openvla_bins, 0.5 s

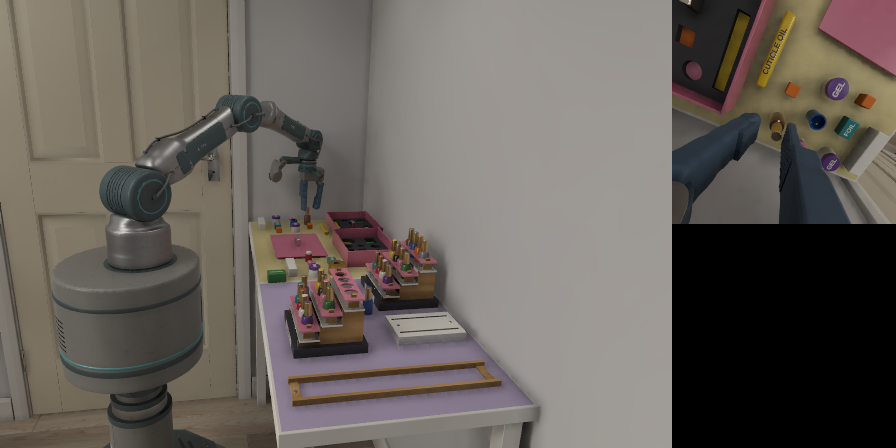R -113 -62 1861, -7 96 26, -93 3 -37, 30. Base. Camera 1305, 3 -96 -28

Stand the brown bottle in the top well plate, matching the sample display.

130 132 130 129 126 127 86 128 128 128
